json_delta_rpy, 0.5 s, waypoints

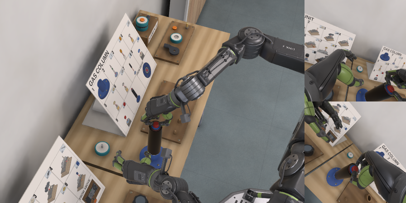R 524 163 215, 1 0 -100, 89 45 1, 8, tips 17 31 106, 18 62 108, 7 45 63, -10 43 56, -22 41 51. L 522 318 237, 49 -69 -53, -82 -57 -1, 73, tips 15 -3 124, 23 -91 125, 6 -91 125, -10 -40 66, -22 -39 59. Base. Camera 153 938 1427, 28 -56 -78, -87 -49 4

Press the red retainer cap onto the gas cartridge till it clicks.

{"right": {"position": {"x": 1.0, "y": -0.9, "z": 4.0}, "rotation": {"roll": -0.2, "pitch": 0.2, "yaw": 0.0}, "grip": 0.00, "thumb": {"thumb_x": 1.7, "thumb_y": 19.2, "thumb_z": -10.5}, "index": {"index_x": 4.6, "index_y": -20.8, "index_z": -12.7}, "middle": {"middle_x": 0.0, "middle_y": 0.0, "middle_z": -0.1}, "ring": {"ring_x": -0.1, "ring_y": 0.1, "ring_z": -0.1}, "little": {"little_x": 0.3, "little_y": 0.0, "little_z": -0.1}}, "left": {"position": {"x": 1.0, "y": 0.2, "z": -0.1}, "index": {"index_x": 0.3, "index_y": 0.8, "index_z": -0.3}, "middle": {"middle_x": 0.0, "middle_y": -0.3, "middle_z": 0.2}, "ring": {"ring_x": -0.1, "ring_y": -0.3, "ring_z": 0.3}, "little": {"little_x": 0.7, "little_y": -0.2, "little_z": -0.5}}, "base": {"forward": 0.0, "left": 0.1, "turn_left": 0.0}}
